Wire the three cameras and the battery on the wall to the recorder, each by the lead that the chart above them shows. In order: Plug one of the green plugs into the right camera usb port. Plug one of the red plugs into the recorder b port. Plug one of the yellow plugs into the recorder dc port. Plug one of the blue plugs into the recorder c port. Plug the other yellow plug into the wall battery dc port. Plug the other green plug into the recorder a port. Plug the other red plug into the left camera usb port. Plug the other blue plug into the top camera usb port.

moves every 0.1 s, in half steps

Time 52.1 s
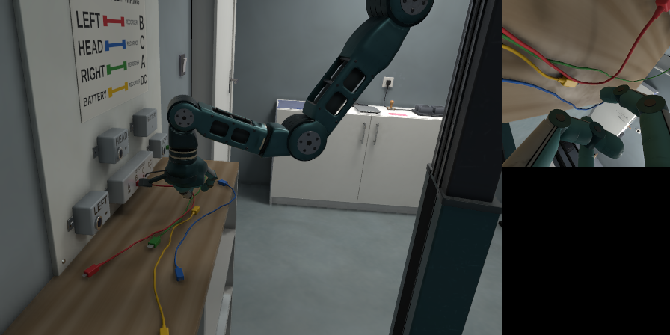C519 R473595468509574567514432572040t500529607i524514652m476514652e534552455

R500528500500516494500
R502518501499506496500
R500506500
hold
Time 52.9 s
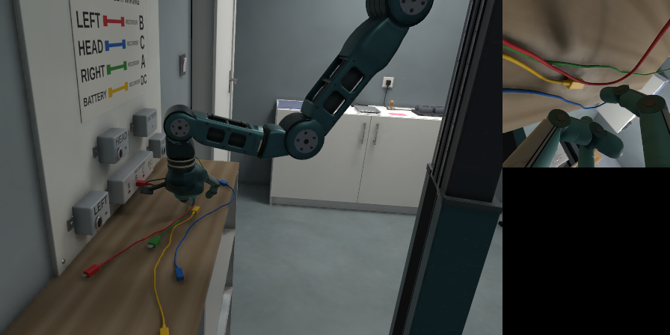C519 R476600471516573566517432571040t500529607i524514652m476514652e535553457

R533522534
R518530522
R503534509
R485530500
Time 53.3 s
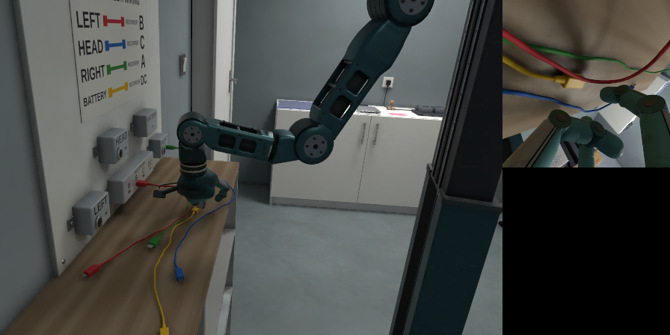C519 R481606476516573566517432571040t500529607i524514652m476514652e540556459

R473520493
R469512484
R472506474
R477504466
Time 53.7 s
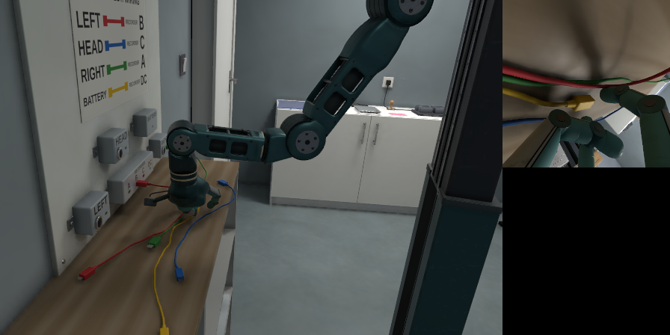C519 R475609473516573566517432571040t500529607i524514652m476514652e534553457

R482502465
R491500476
hold
R500500500
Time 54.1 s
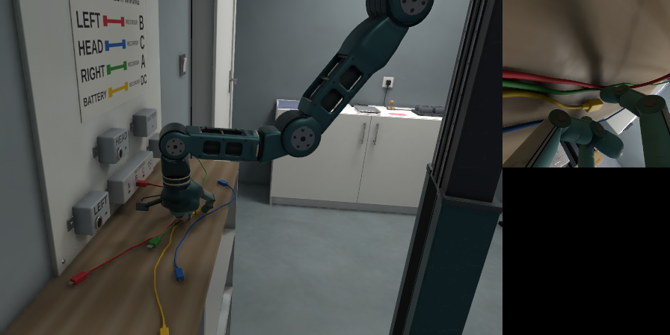C519 R473609468516573566517432571040t500529607i524514652m476514652e531550455

hold
Ri491495500m509495500
Ri487493497m512493497
Ri485491494m515492494
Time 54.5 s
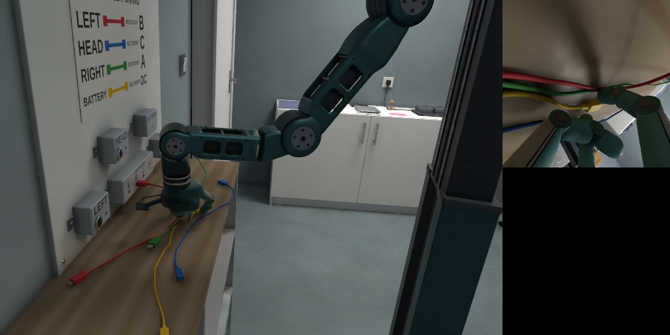C519 R473609468516573566517432571035t500529607i521512653m479512652e531550455

Ri484491492m515491492
Ri485491492m514492493
Ri485491491m514492492
Rm515492490
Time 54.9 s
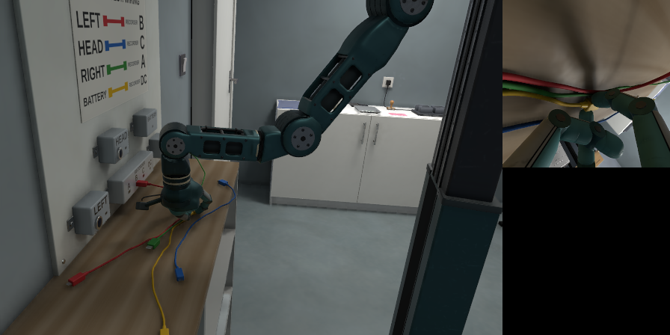C519 R473609468516573566517432571022t500529607i515508650m490506648e531550455

hold
Rt500500499
Rt500500497
Ri484491490
hold
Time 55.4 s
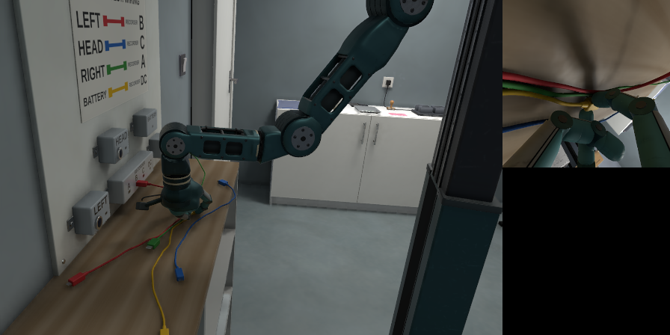C519 R473609468516573566517432571022t500529604i515508650m490506648e531551455

hold
R502480501499498504500
R502458501499492508500
R500446500499482510500
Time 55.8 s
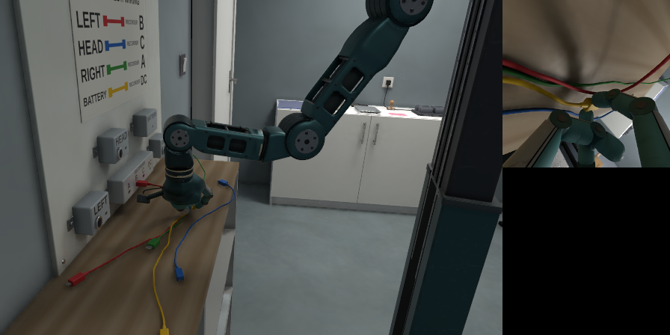C519 R473604468511574566517433572022t500529604i514508650m490506648e534552455

R504450501499470508500
R503454503499464508500
R499456508502462507500
R496458513505464506500
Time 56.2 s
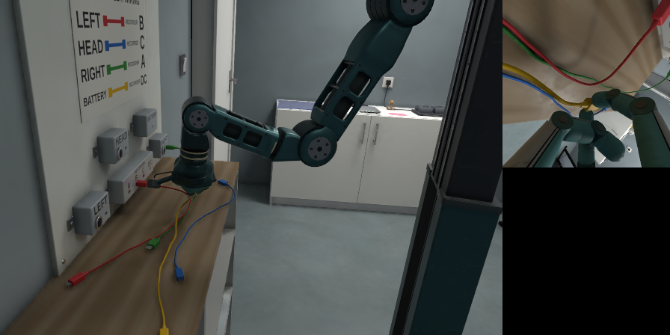C519 R473595469492574566504434575022t500529604i514508650m490506648e541556456

R494460519505464506500
R492466527505464506500
R490472532505464504500
R486480538506462502500
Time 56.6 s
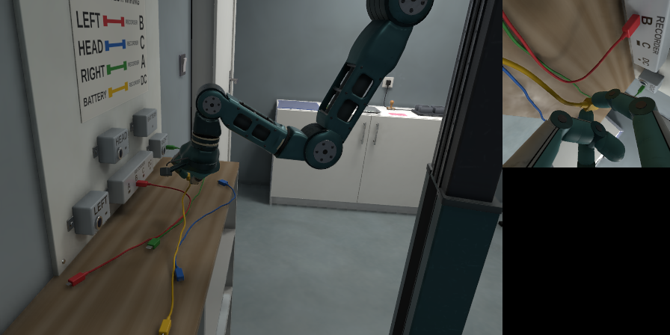C519 R470587475470571563485431571022t500529604i514508650m490506648e545558459

R485486541506462502500
R483492541508464502500
R483496541508464501500
R482498543508462501500
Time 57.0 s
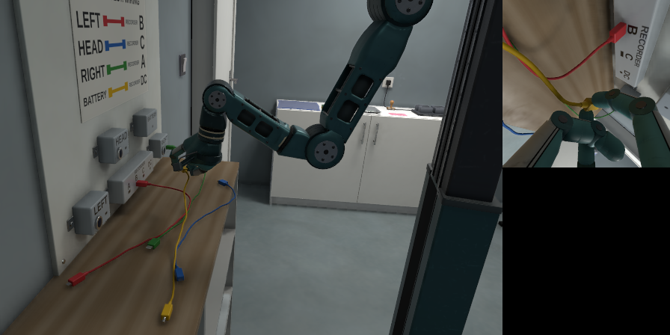C519 R467586482455568557470428563022t500529604i514508650m490506648e548560463

R482500543506462500500
R484500543507464498500
R482500543507464498500
R482500545507462498500
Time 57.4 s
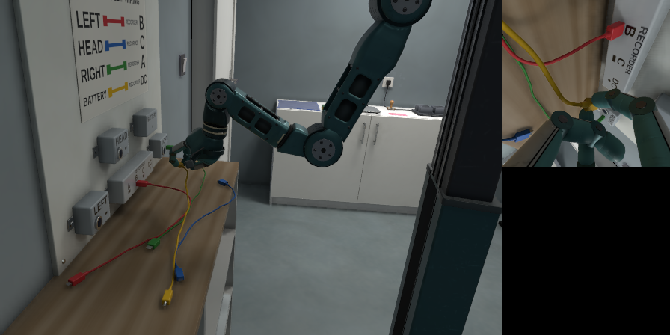C519 R463586491442566547455426549022t500529604i514508650m490506648e549560467

R482500545508462496500
R482500543508462496500
R480502542506464495500
R479506541504464495500
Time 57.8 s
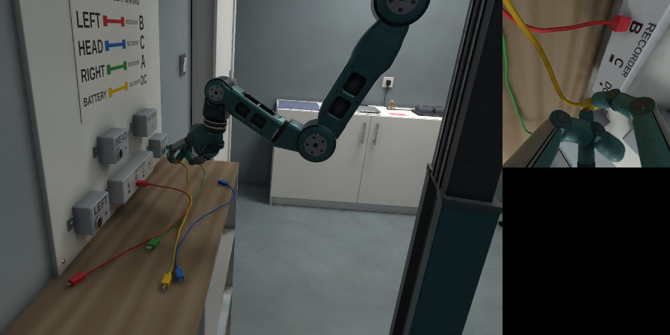C519 R458586499433566533442425532022t500529604i514508650m490506648e547559472

R477508539504464493500
R474514536502462492500
R473518533501462492500
R473522527501464492500
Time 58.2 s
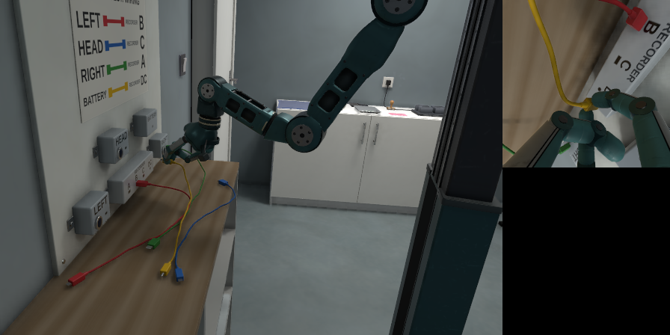C519 R452589507430570513431429511022t500529604i514508650m490506648e541555478

R472526521501466492500
R475530513499474491500
R479528508498484493500
R487516500499492496500
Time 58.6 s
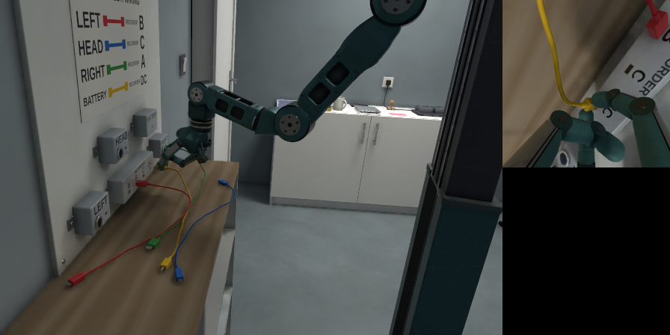C519 R447595509432574501426432500022t500529604i514508650m490506648e534550483

hold
R501500498
hold
R500500500
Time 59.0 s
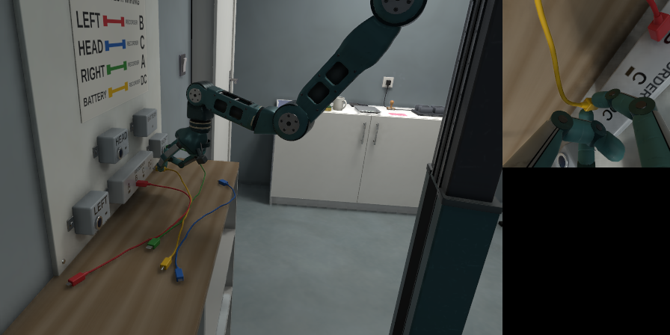C519 R447595509433574501426433500022t500529604i514508650m490506648e533550483

R494500500499500502500
R489498501
R487498500
R489498501
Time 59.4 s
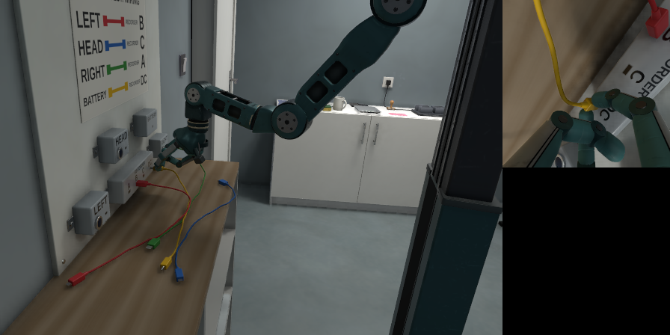C519 R446595509432573500427432500022t500529604i514508650m490506648e532549483

R489500501
R489500501
hold
hold
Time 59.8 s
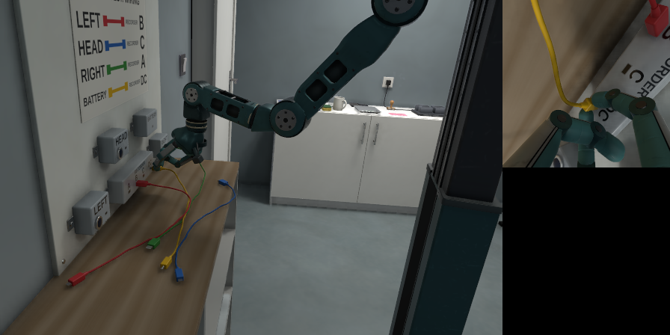C519 R445595509432574500426432500022t500529604i514508650m490506648e531548484

hold
R489500501
R485500502
R481500500
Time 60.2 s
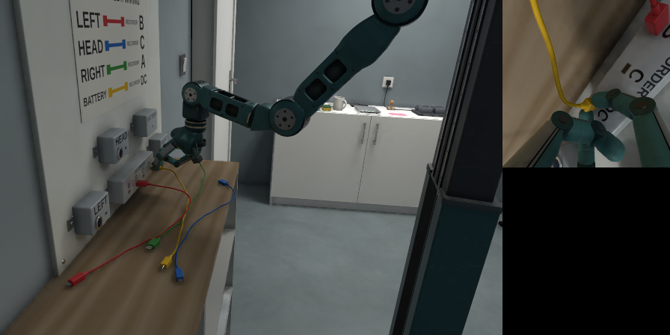C519 R444595509432574500426432500021t500529604i514508649m490506648e530547484

R481502500499500502500
R479502502
R477502501t500500501
hold
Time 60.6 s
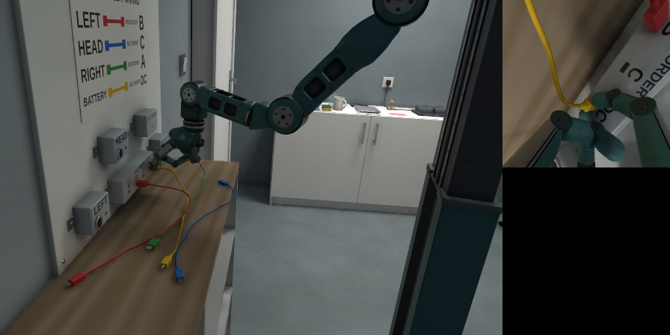C519 R443595509432574500426432500021t500529604i514508649m490506647e529546484

hold
Rt500500502
hold
hold
R487500500
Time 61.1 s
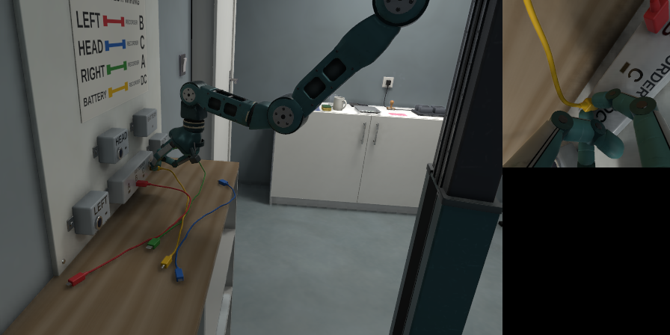C519 R443595509432574500426432500021t500529606i514508649m490506647e529546484

R494500500
R497500501
R502500501
R504500501
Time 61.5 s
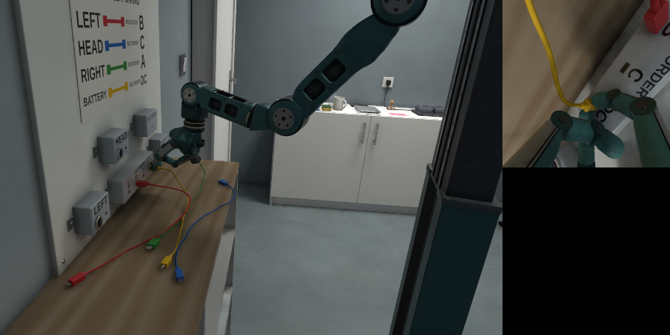C519 R443595509432573500427432500022t500529606i514508649m490506648e530547484

hold
hold
Ri501501499m498501498
Ri507504499m493504499
Ri507504498
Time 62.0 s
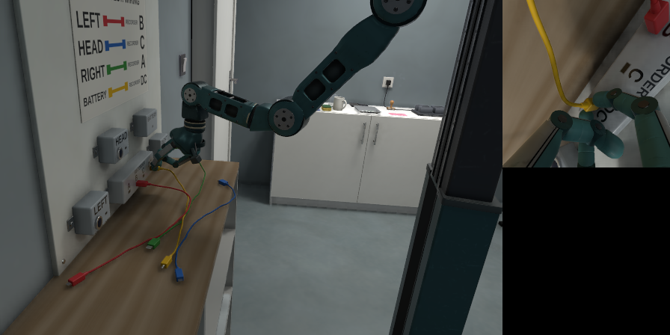C519 R443595509432573500427432500025t500529606i517510649m488507647e530547484

R499500502t500500498i507504498m493504498
Rt500499497i508504501m490506501
Ri504502504m491505504
R501500498t500500499i500500503m496502504
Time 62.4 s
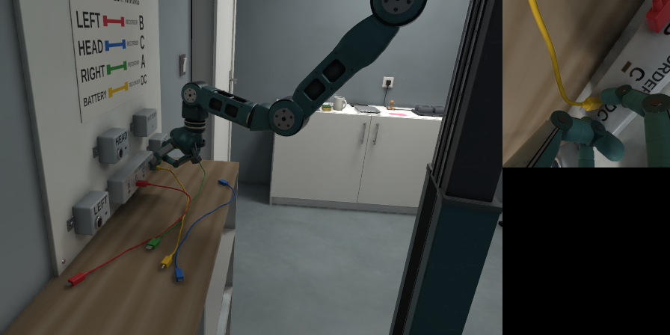C519 R443595510432573500427432500037t500529604i524514648m480512646e530547484

Ri499499503m500500503
Rt500500501m500500503
Rt500500502
hold
Rt500501502
R500496500
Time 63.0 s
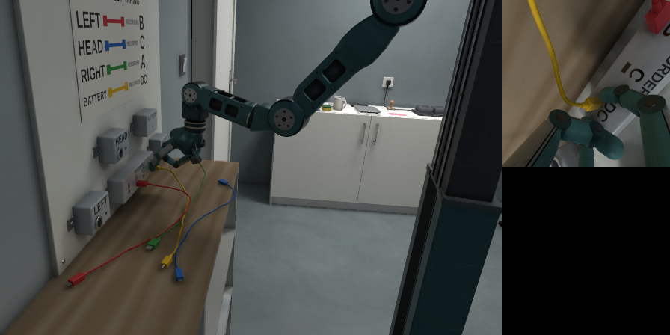C519 R443596509432573500427432500040t500529606i524514652m476514652e530547484

R511478499501502503500
R525460500504506508500
R549456503503518509500
R570462505503528511500
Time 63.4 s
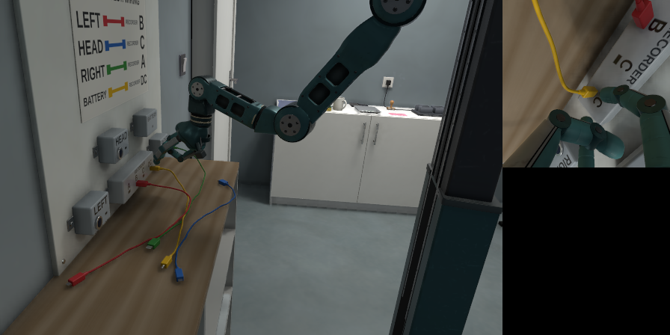C519 R448589510429570505430429503040t500530606i524514652m476514652e536551482

R581476509503534511500
R584488512503536511500
R586498513501536511500
R586502514501536511500
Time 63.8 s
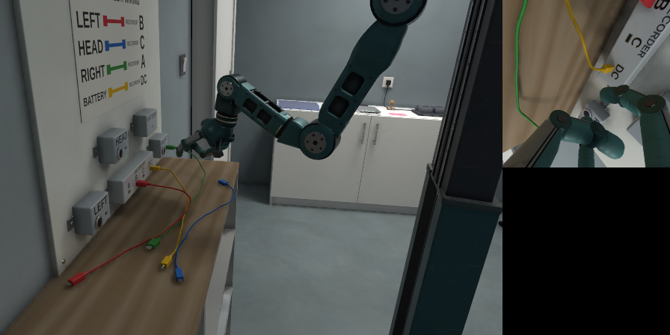C519 R463585512427565522437424516040t500530606i524514652m476514652e551560476

R588502515499536508500
R588504515498536506500
R584516512497536503500
R576530511494536498500
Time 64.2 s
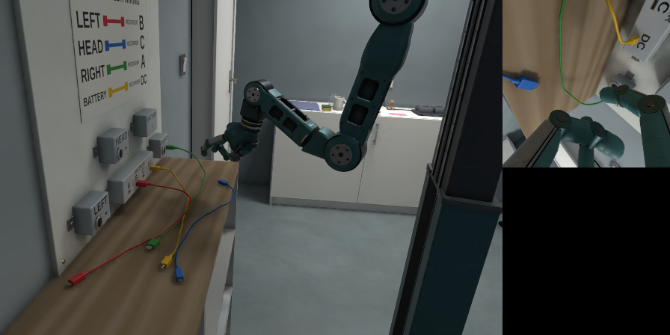C519 R483587516433562541449421534040t500530606i524514652m476514652e566564470

R554546509492534491500
R532556506490528484500
R511550504489518482500
R503536503490510484500
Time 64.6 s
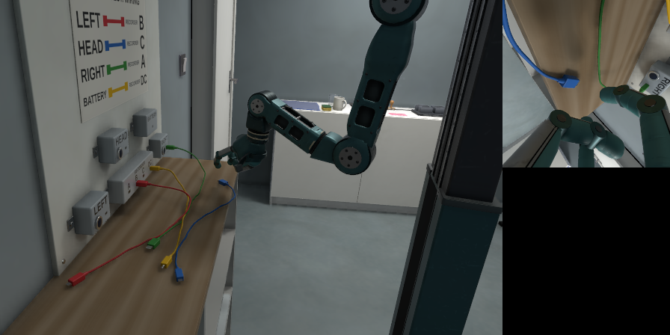C519 R492597518448570549450428549040t500530606i524514652m476514652e569565469

R500520500495504490500
hold
hold
R500498500
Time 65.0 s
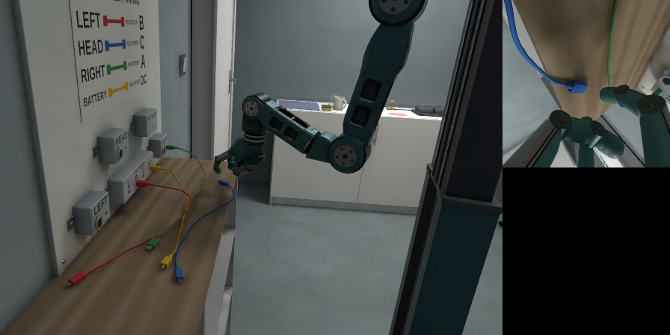C519 R492599518452573549448432551040t500530606i524514652m476514652e567564470

hold
hold
R497500501
hold
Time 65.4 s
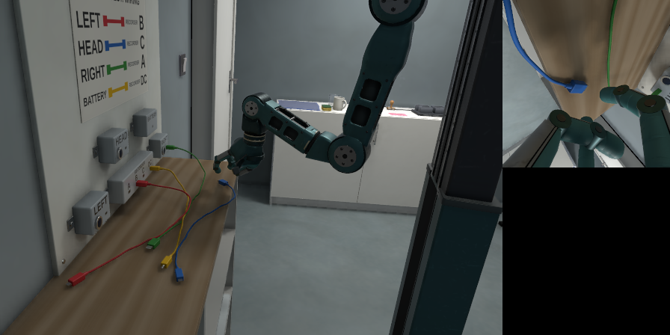C519 R492599518452573549448432551040t500530606i524514652m476514652e567564470

hold
hold
hold
R500514500498502499500
R501528498498504499500
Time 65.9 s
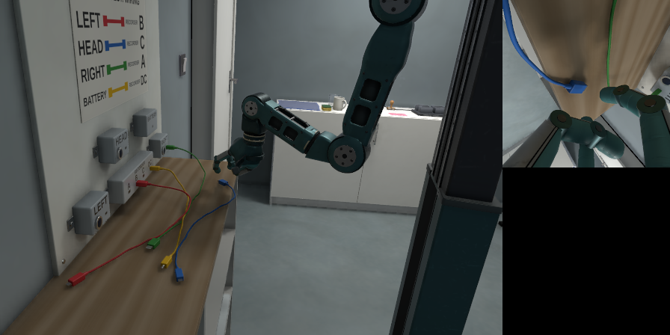C519 R492600518452573548448432552040t500530606i524514652m476514652e567564470

R501536498500506500500
R501534498499504502500
R500532500
R500528500
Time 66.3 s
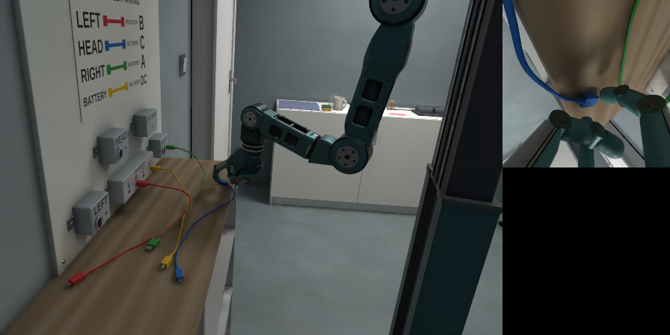C519 R492606518453573549450432553040t500530606i524514652m476514652e568564469

R500518500
hold
hold
hold
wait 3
